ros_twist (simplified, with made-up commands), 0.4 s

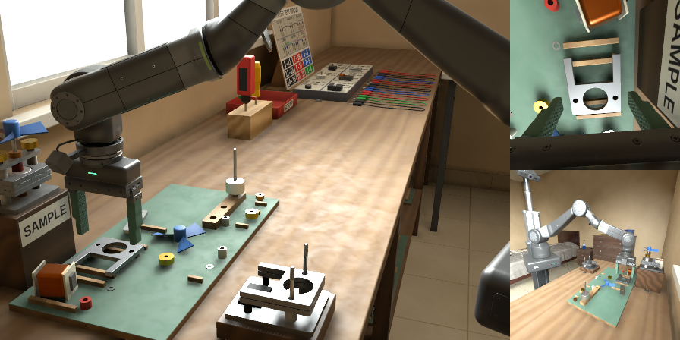R 678 349 64, 0 0 -100, 94 34 0, 88. Base. Camera -18 809 466, 61 -72 -35, -76 -65 0

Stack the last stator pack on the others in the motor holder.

twist: {linear: {x: 0.001, y: 0.000, z: -0.073}, angular: {x: 0.00, y: 0.00, z: -0.02}}
gripper: {position: 0.088}
cmd_vel: {linear: {x: 0.000, y: 0.000}, angular: {z: 0.000}}
